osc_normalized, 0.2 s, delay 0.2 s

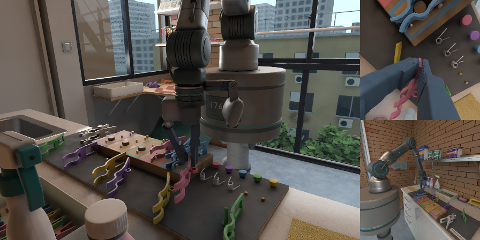R 540 115 94, 1 0 -100, -56 83 -1, 4. Base. Camera 967 414 347, -76 -58 -28, -60 80 -3

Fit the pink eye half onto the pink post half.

[-0.185, -0.227, 0.065, 0.000, 0.004, -0.101, 1.00, 0.000, 0.000, 0.000]
